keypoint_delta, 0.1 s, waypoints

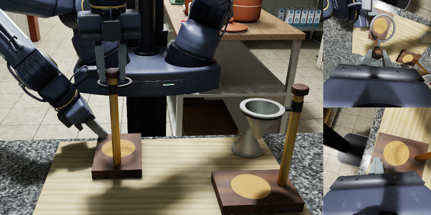R -147 440 766, 53 82 23, 40 0 -92, 0. L -96 241 655, 0 100 0, 97 0 25, 28. Base. Camera 1271, 0 43 90, 100 -1 0

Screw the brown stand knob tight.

R500505501497501504501501496 L500500500512501479488501522 B500499500
